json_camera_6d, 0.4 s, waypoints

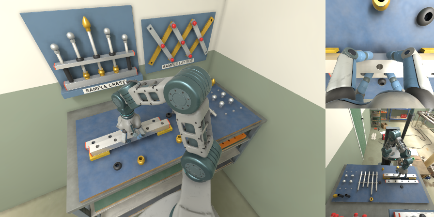R -157 134 754, -3 68 73, -94 -27 21, 54, tips 0 -36 156, 36 0 157, 0 37 157, -37 0 157. Base. Head -25 43. Camera 684, 0 -73 -68
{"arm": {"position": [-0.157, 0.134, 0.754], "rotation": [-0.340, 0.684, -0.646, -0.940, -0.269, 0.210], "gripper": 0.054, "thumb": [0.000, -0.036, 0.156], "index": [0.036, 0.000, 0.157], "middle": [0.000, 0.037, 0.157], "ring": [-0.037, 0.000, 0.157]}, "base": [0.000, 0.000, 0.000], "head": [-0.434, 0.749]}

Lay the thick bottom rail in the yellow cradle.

{"arm": {"position": [-0.156, 0.139, 0.754], "rotation": [-0.334, 0.669, -0.664, -0.942, -0.258, 0.213], "gripper": 0.040, "thumb": [0.000, -0.008, 0.143], "index": [-0.005, 0.000, 0.134], "middle": [0.000, -0.005, 0.133], "ring": [0.005, 0.000, 0.134]}, "base": [0.000, 0.000, 0.001], "head": [-0.433, 0.748]}
